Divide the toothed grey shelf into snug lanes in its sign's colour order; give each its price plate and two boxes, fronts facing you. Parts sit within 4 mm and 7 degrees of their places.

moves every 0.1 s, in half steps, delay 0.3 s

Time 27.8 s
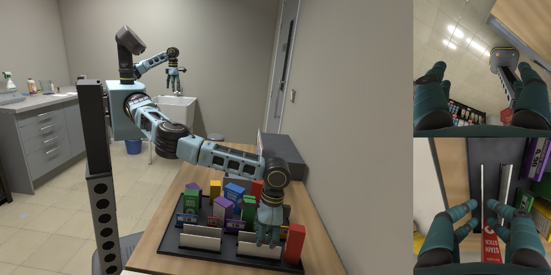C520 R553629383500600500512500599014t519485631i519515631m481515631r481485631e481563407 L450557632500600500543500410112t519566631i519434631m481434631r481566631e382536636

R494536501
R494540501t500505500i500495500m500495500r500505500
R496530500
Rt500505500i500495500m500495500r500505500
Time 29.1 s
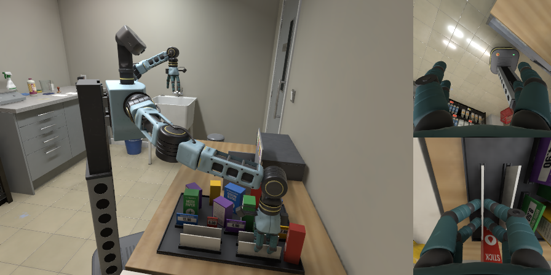C520 R552636383500600500512500599000t519493631i519508631m481508631r481492631e481566408 L450557632500600500543500410112t519566631i519434631m481434631r481566631e382536636

R497462502
R498428501
R498398501
R496376505502500499500
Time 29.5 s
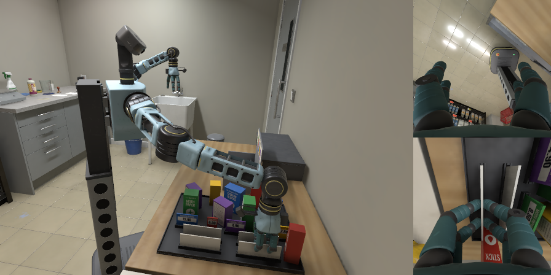C520 R552635383500600500512500599000t519493630i519507631m481507630r481493630e481565407 L450557632500600500543500410112t519566631i519434631m481434631r481566631e382536636

R493366511
R488366530
R481376555
R470410596500500500500
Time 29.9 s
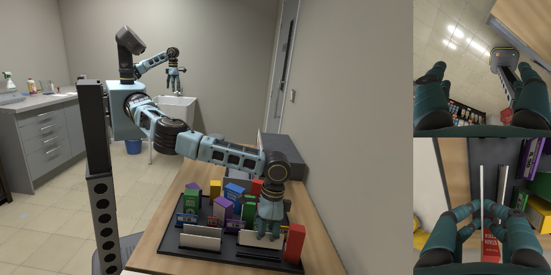C520 R552620383500600500512500599000t519493630i519507631m481507630r481493630e479555405 L450557632500600500543500410112t519566631i519434631m481434631r481566631e382536636

R457450629
R448488653501502502500
R443510665
R444522669
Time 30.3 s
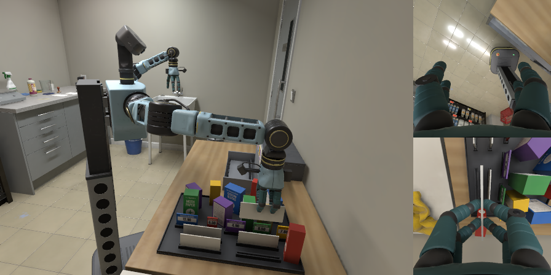C520 R550601392501600499512501599000t519493630i519507631m481507630r481493630e473540404 L450557632500600500543500410112t519566631i519434631m481434631r481566631e382536636

R446526670e491488501
R449526671504502500500
R455526672
R465524673
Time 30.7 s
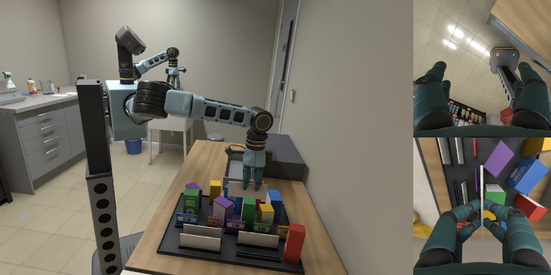C520 R542602417500600498513502599000t519493630i519507631m481507630r481493630e468533404 L450557632500600500543500410112t519566631i519434631m481434631r481566631e382536636

R476526674503500501500e573616506
R489524652e579704512
R498520628e577740536
R505516608504504500500
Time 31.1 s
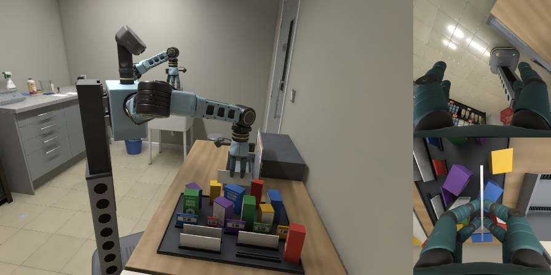C520 R536606444500600499513501599000t519493630i519507631m481507630r481493630e474539405 L450557632500600500543500410112t519566631i519434631m481434631r481566631e382536636

R513516617e576654590
R522518640e586598607
R535520660e596556625
R545520668499500498500e592538638
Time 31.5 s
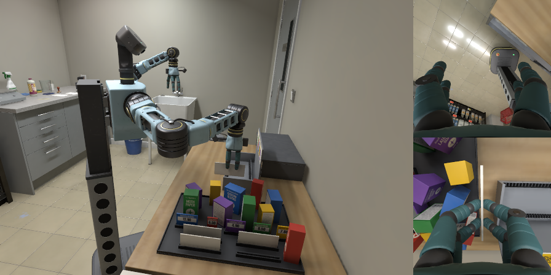C520 R535610464499600500514500599000t519493630i519507631m481507630r481493630e485572412 L450557632500600500543500410112t519566631i519434631m481434631r481566631e382536636

R552520669
R556520667
R555522665
R555524665
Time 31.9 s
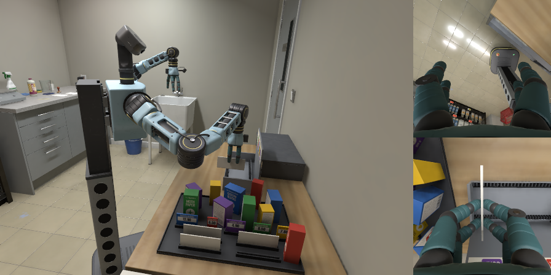C520 R541613489499600500515500599000t519493630i519507631m481507630r481493630e499581433 L450557632500600500543500410112t519566631i519434631m481434631r481566631e382536636

R552532657
R549542643502502496500
R536550609
R523552568
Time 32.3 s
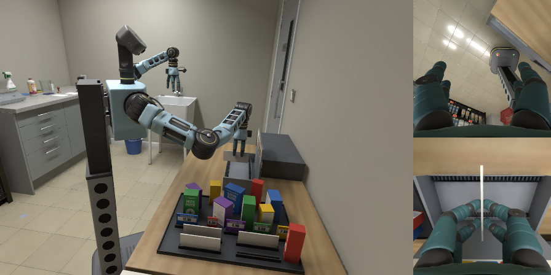C520 R550617515498600499515501599000t519493630i519507631m481507630r481493630e507581459 L450557632500600500543500410112t519566631i519434631m481434631r481566631e381536636

R511542531
R504528507501500497500
hold
hold
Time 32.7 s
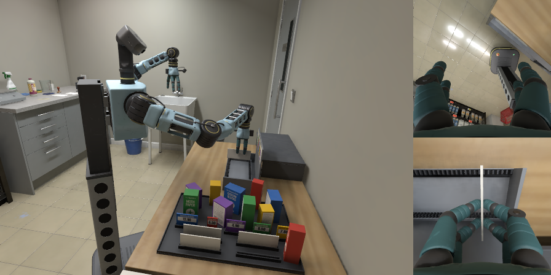C520 R555624532499600499515501599000t519493630i519507631m481507630r481493630e507580474 L450557633500600500543500410112t519566631i519434631m481434631r481566631e381536636

hold
R499500498
hold
R500502496502500499500
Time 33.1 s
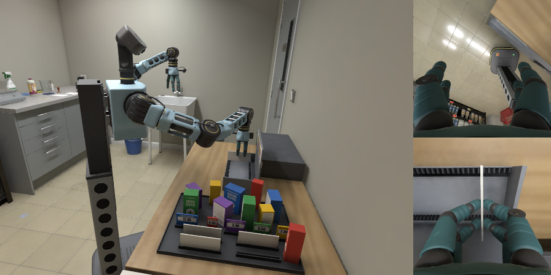C520 R556627533500600499515501599000t519493630i519507631m481507630r481493630e507580474 L450557632500600500543500410112t519566631i519434631m481434631r481566631e381536636

R501506495
R501510495
R501512495502500499500
R500516496
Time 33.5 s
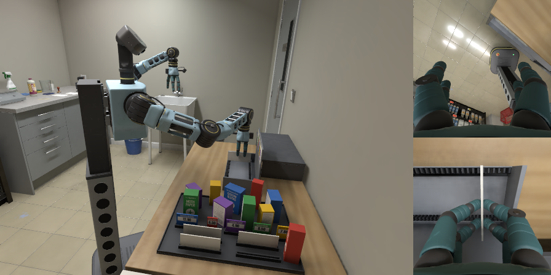C520 R556627533500600500515500599000t519493630i519507631m481507630r481493630e507581474 L450557632500600500543500410112t519566631i519434631m481434631r481566631e381536636

R498520497
R498524497
R499524498
R499518498
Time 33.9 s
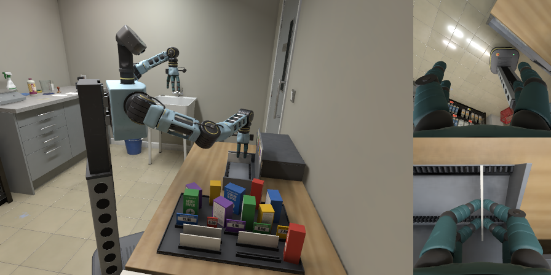C520 R556630532501600500515500599000t519493630i519507631m481507630r481493630e507582473 L450557632500600500543500410112t519566631i519434631m481434631r481566631e381536636

hold
hold
hold
Rt500505498i500492496m500492497r500508496
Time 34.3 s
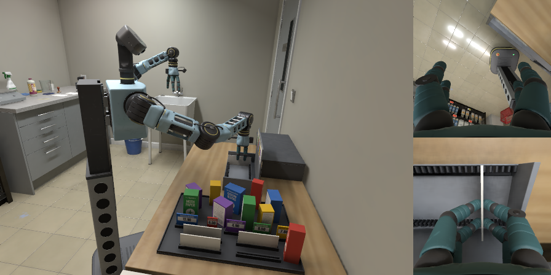C520 R556633532500600500515499599000t519493630i519507630m481507630r481493630e506583474 L450557632500600500543500410112t519566631i519434631m481434631r481566631e381536636

Rt500501499i500498499m500498499r500502499
Rt500499500i500501500m500501500r500499500
Rt500497500i500503500m500503500r500497500
Rt500496500i500504500m500504500r500496500
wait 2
Rt500498500i500502500m500502500r500498500
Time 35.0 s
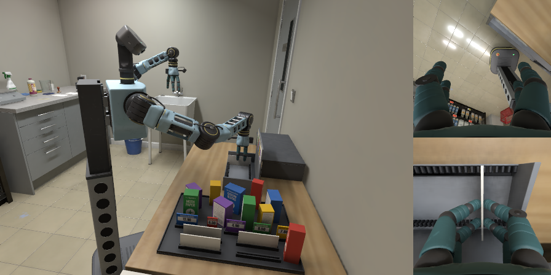C520 R556633533501600500515499599002t519491630i519509631m481509631r481490631e506583474 L450557632500600500543500410112t519566631i519434631m481434631r481566631e381536636

R498496497
R498480497
R497460495
R494430482
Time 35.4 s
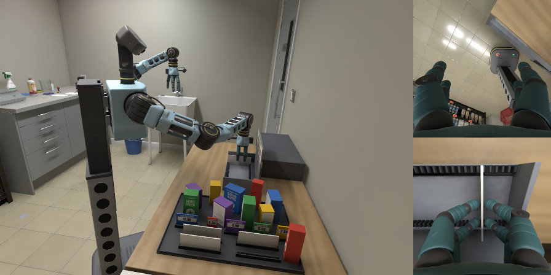C520 R556633533501600500515499599009t519488630i519512631m481512631r481488631e506583474 L450557632500600500543500410112t519566631i519434631m481434631r481566631e381536636

R487412461m500501500
R475418422
R463440381t500498500i500502500m500502500r500498500
R452468347
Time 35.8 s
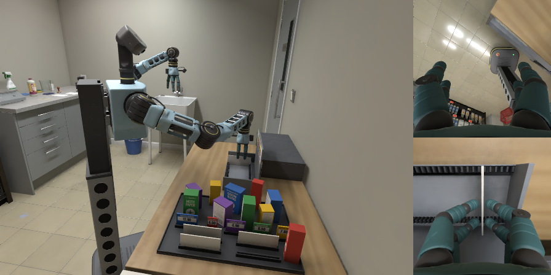C520 R556627531501600501515499599010t519487630i519513631m481513631r481487631e508580471 L450557632500600500543500410112t519566631i519434631m481434631r481566631e381536636

R446486332
R444494324
R444498324498498504500
R442498325
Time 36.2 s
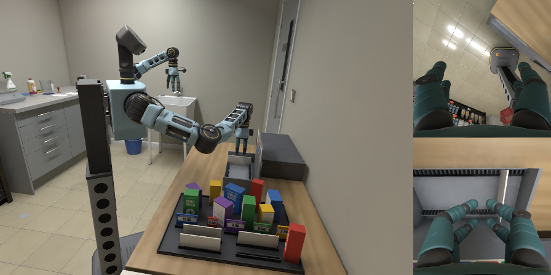C520 R551617514502600501515499599013t519485630i519514631m481515631r481486631e506582450 L450557632500600500543500410112t519566631i519434631m481434631r481566631e381536636

R442498325
R442498325
R444498324
R443496327498498501500
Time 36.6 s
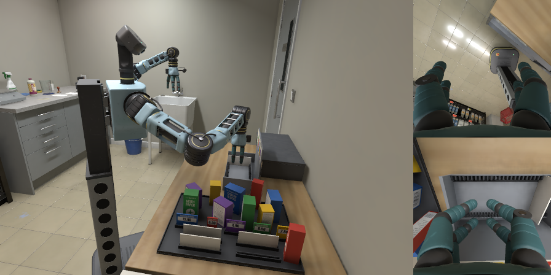C520 R543617487501600501515499599014t519485630i519515631m481515631r481485631e495578424 L450557632500600500543500410112t519566631i519434631m481434631r481566631e382536636

R444494329
R444494329498498501500e385308465
R444494329
R445494326
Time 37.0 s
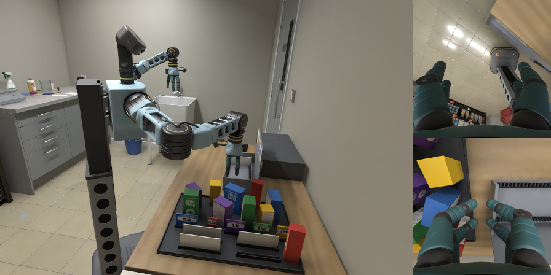C520 R534617459501600501514499599014t519485630i519515631m481515631r481485631e477551404 L450557632500600500543500410112t519566631i519434631m481434631r481566631e382536636

R445494326
R445496326498500501500
R445498326
R444502329498498501500
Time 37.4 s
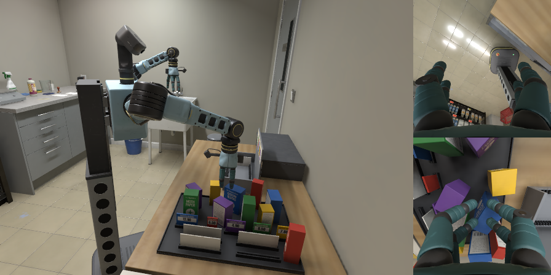C520 R526617433501600500513499599014t519485630i519515631m481515631r481485631e460530403 L450557632500600500543500410112t519566631i519434631m481434631r481566631e382536636

R445510335e453502495
R452534359
R463556389
R477566432
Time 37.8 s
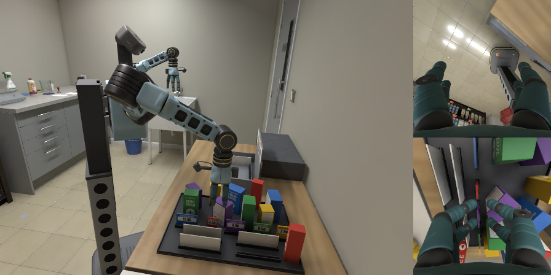C520 R518617405501600501513499599014t519485630i519515631m481515631r481485631e449525403 L450557632500600500543500410112t519566631i519434631m481434631r481566631e382536636

R488560468
R495540491
R497520499
R498506501
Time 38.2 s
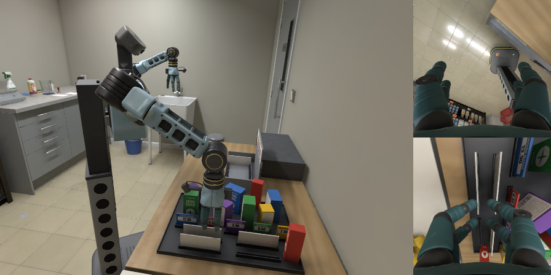C520 R513625388500600501513499599014t519485630i519515631m481515631r481485631e449530401 L450557632500600500543500410112t519566631i519434631m481434631r481566631e382536636

hold
hold
hold
hold
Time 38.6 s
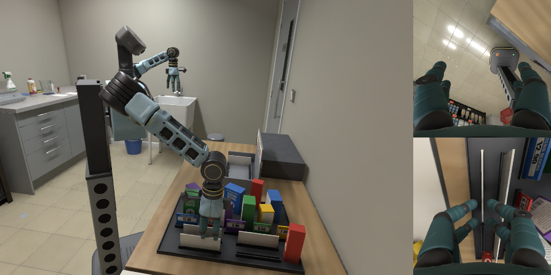C520 R512629387500600500512500599014t519485630i519515631m481515631r481485631e451530401 L450557632500600500543500410112t519566631i519434631m481434631r481566631e382536636

hold
R497498502
hold
hold
R497498499
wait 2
R497500499
R498512501
R500524500
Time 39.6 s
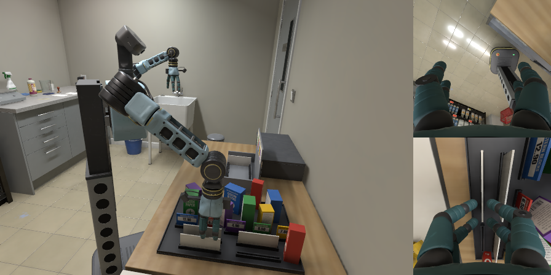C520 R512628388500600500512500599014t519485630i519515631m481515631r481485631e450530401 L450557632500600500543500410112t519566631i519434631m481434631r481566631e382536636

R500536500
R500540500t500503500i500496500m500496500r500504500
R497532499
Rt500503500i500496500m500496500r500504500
Rt500503500i500496500m500496500r500504500
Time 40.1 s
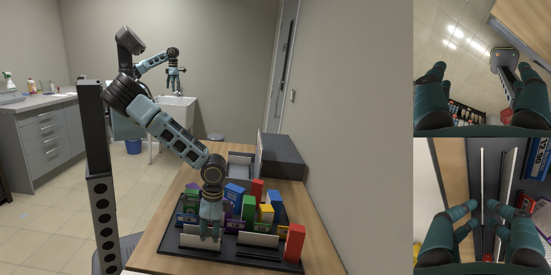C520 R513632388500600500512500599014t519485630i519515631m481515631r481485631e453532401 L450557632500600500543500410112t519566631i519434631m481434631r481566631e382536636

Rt500503500i500496500m500496500r500504500
Rt500503500i500496500m500496500r500504500
Rt500504500i500496500m500496500r500504500
Ri500496500m500501500r500499500
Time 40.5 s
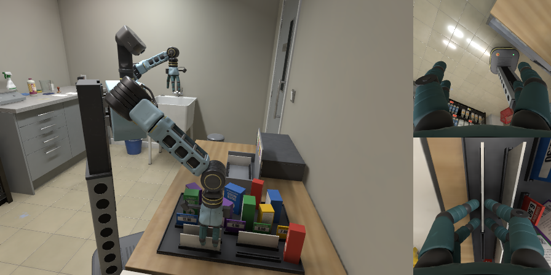C520 R513636387500600500512500599005t519489630i519510631m481510631r481490631e454533400 L450557632500600500543500410112t519566631i519434631m481434631r481566631e382536636

Rt500499500i500498499m500498499r500502499
Rt500502499i500493497m500493497r500507497
Rt500506497i500489494m500488494r500512494
Rt500508496i500488494m500488494r500513494
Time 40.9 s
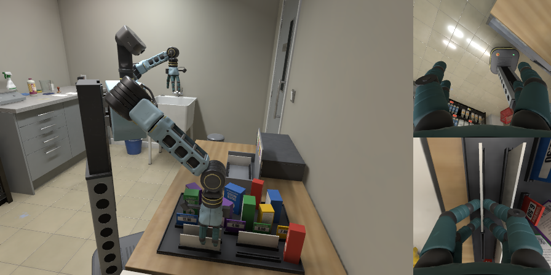C520 R512635388500600500512500599000t519491631i519508632m481509631r481491631e454533400 L450557632500600500543500410112t519566631i519434631m481434631r481566631e382536636

Rm500489495r500513494
Re486516492
Re476530486
Re469542483
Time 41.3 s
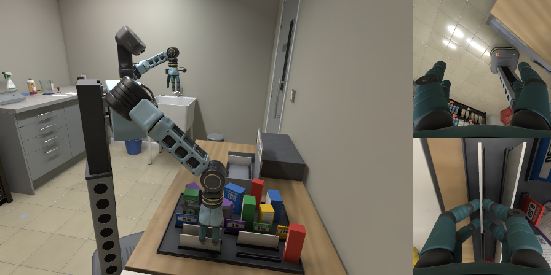C520 R513636387500600500512500599000t519492630i519506630m481507630r481492630e454533400 L450557632500600500543500410112t519566631i519434631m481434631r481566631e382536636

Re468546484
Re469548486
R498492501e473536490
R498478501
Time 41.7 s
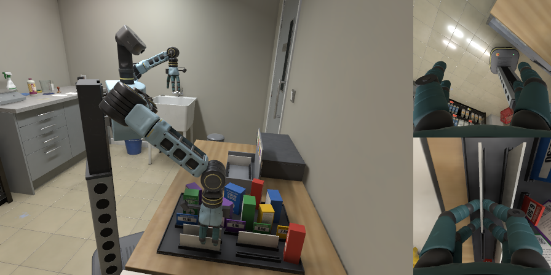C520 R512636387500600500512500599000t519492630i519506630m481507630r481492630e449538398 L450557632500600500543500410112t519566631i519434631m481434631r481566631e382536636

R498452501
R498418501
R498390501
R499370505e463474508
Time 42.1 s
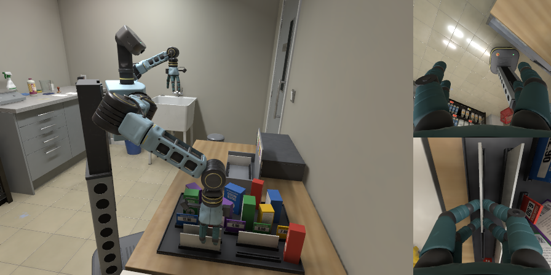C520 R513633387500600500512500599000t519492630i519506630m481507630r481493630e445542397 L450557632500600500543500410112t519566631i519434631m481434631r481566631e382536636

R499364519e467478507
R504368542
R510388573
R517428613501500502500
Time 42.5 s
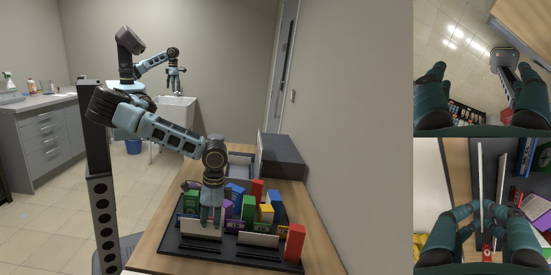C520 R513614388500600500512500599000t519492630i519506630m481507630r481493630e440538398 L450557632500600500543500410112t519566631i519434631m481434631r481566631e382536636

R522468645
R525500666
R527518674503502501500e564514495
R527524677e583528496
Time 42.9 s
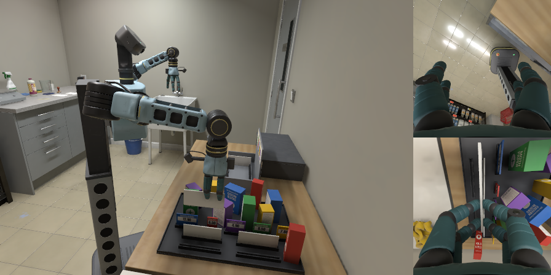C520 R515601403500600499513501599000t519492630i519506630m481507630r481493630e439535399 L450557632500600500543500410112t519566631i519434631m481434631r481566631e382536636

R527528677e598540498
R527526677e614552505
R529528677
R536528676502502499500
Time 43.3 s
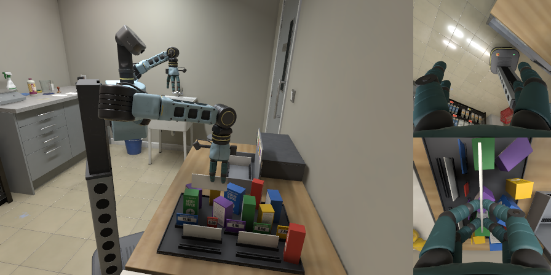C520 R520604430500600499514501599000t519492630i519506630m481507630r481493630e451538399 L450557632500600500543500410112t519566631i519434631m481434631r481566631e382536636

R543528674
R551528671
R558526667e644618599
R566526665e633600621
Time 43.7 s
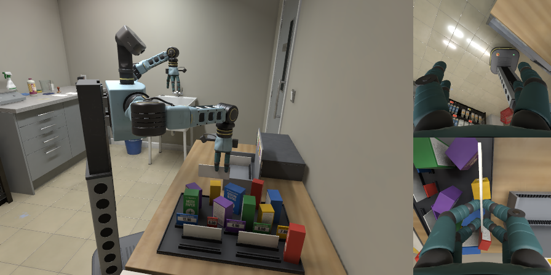C520 R525608457499600499514501599000t519492630i519506630m481507630r481493630e473550402 L450557632500600500543500410112t519566631i519434631m481434631r481566631e382536636

R574526663e617582638
R583526658501502497500
R588526655
R592526650
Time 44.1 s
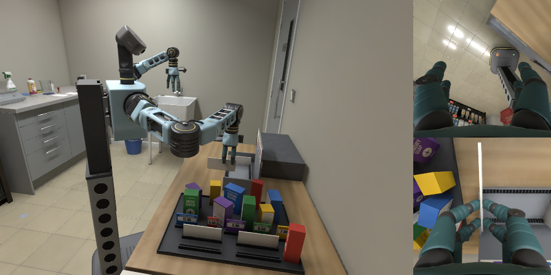C520 R536612483499600499515501599000t519492630i519506630m481507630r481493630e494568419 L450557632500600500543500410112t519566631i519434631m481434631r481566631e382536636

R592530646
R587540632
R571550609
R547554572
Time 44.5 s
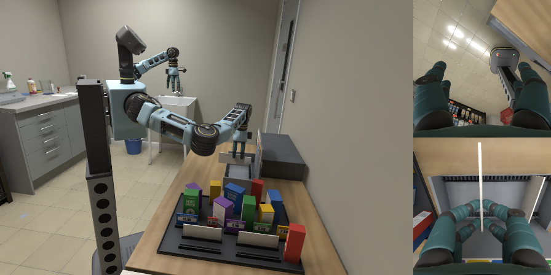C520 R550617507499600499516501599000t519492630i519506630m481507630r481493630e507574445 L450557632500600500543500410112t519566631i519434631m481434631r481566631e381536636

R525546539
R508532514
R502516503
hold
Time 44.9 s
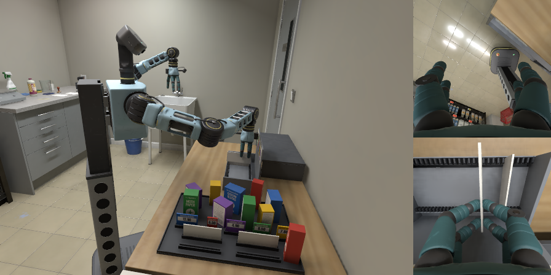C520 R559624521499600499516501599000t519492630i519506630m481507630r481493630e510575463 L450557633500600500543500410112t519566631i519434631m481434631r481566631e381536636

hold
R499500498
hold
hold
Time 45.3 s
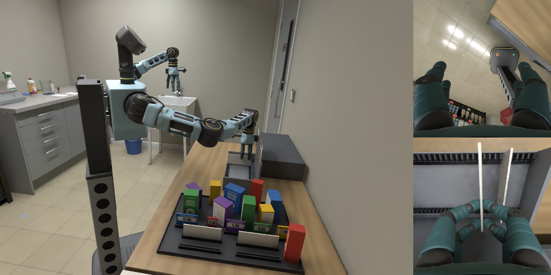C520 R560626522500600500516500599000t519492630i519506630m481507630r481493630e510576464 L450557632500600500543500410112t519566631i519434631m481434631r481566631e381536636

hold
R499500494
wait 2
R498498497
hold
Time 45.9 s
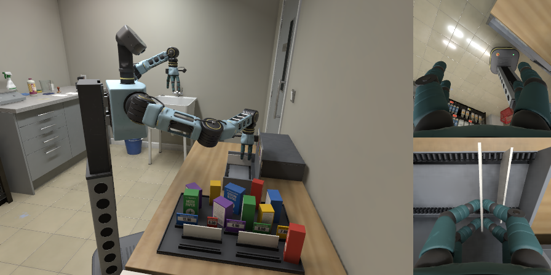C520 R560627522500600500516500599000t519492630i519506630m481507630r481493630e509576464 L450557632500600500543500410112t519566631i519434631m481434631r481566631e381536636

hold
R497502499501502502500
R498506501499504503500
R498510501
R500512500
R499516498
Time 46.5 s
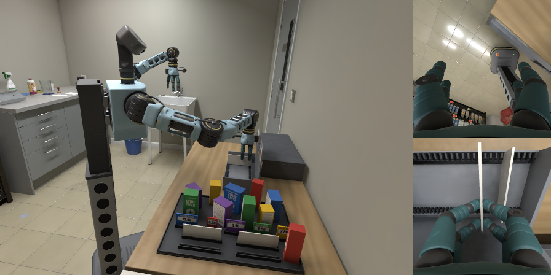C520 R560627521500600500516500599000t519492630i519506630m481507630r481493630e509576464 L450557632500600500543500410112t519566631i519434631m481434631r481566631e381536636

R498520497
R498522497
R498522497
R499516498
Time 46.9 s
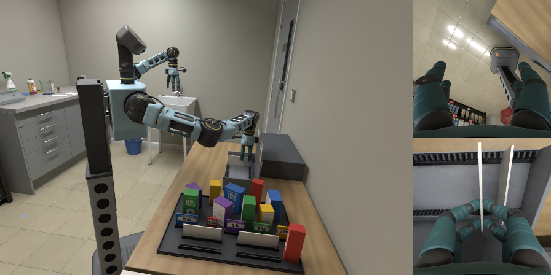C520 R560629522499600499517501598000t519492630i519506630m481507630r481493630e509576465 L450557632500600500543500410112t519566631i519434631m481434631r481566631e381536636

R497508499
hold
hold
hold
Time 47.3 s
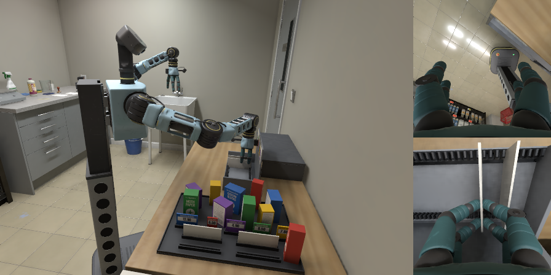C520 R560632522499600499517501598000t519492630i519506630m481507630r481493630e509577465 L450557632500600500543500410112t519566631i519434631m481434631r481566631e381536636

Rt500504498i500491496m500492496r500509496
Rt500501500i500497499m500497499r500503499
Rt500499500i500501500m500501500r500499500
Rt500497500i500503500m500503500r500497500
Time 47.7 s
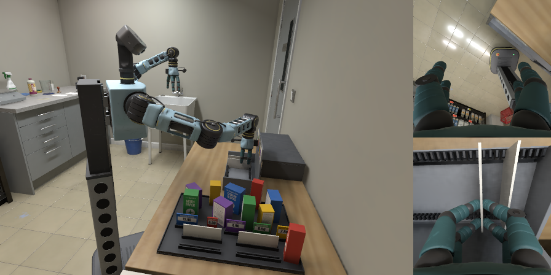C520 R560632522499600499517501598000t519492630i519506630m481507630r481493630e509578465 L450557632500600500543500410112t519566631i519434631m481434631r481566631e381536636

Ri500503500m500503500r500497500
hold
Ri500503500m500503500r500498500
Rt500499500i500503500m500503500r500498500
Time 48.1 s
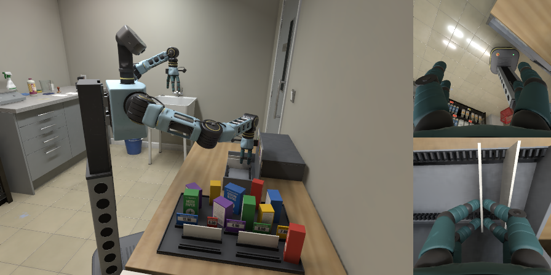C520 R560632522499600499517501598003t519489630i519509631m481509631r481490631e509578465 L450557632500600500543500410112t519566631i519434631m481434631r481566631e381536636

R499496498t500498501i500503500r500498500
R499484498
R498464497
R495434487
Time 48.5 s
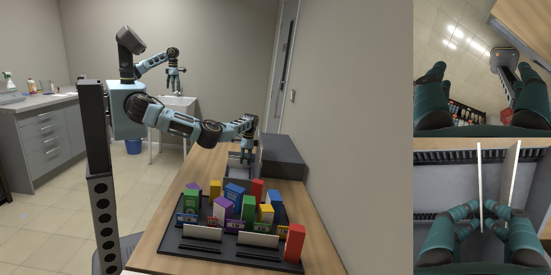C520 R560632522499600499517501598008t519488630i519512631m481512631r481488631e509578465 L450557632500600500543500410112t519566631i519434631m481434631r481566631e381536636

R487412470
R471418431
R455438392t500498500i500502500m500502500r500498500
R443464359500498500500
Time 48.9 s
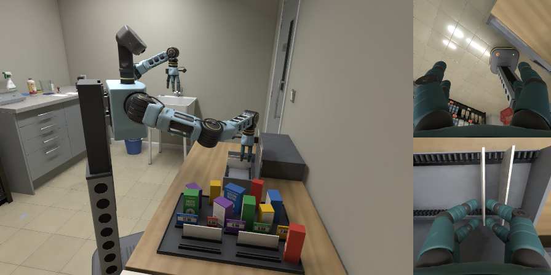C520 R560624520499600499517501598010t519487631i519513631m481513631r481487631e510575463 L450557632500600500543500410112t519566631i519434631m481434631r481566631e381536636

R436482343
R432494336
R431498334499498503500
R431498334
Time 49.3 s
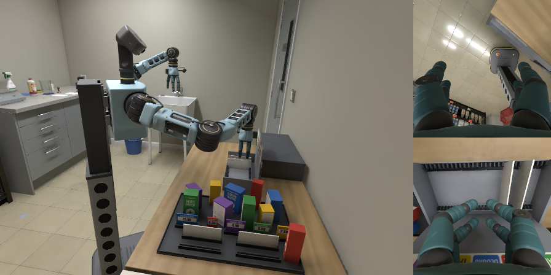C520 R552617502500600500517500599013t519485631i519515631m481515631r481485631e506574442 L450557632500600500543500410112t519566631i519434631m481434631r481566631e381536636

R431498334499498503500
R429498335499498503500
R429498335
R430498337498498501500
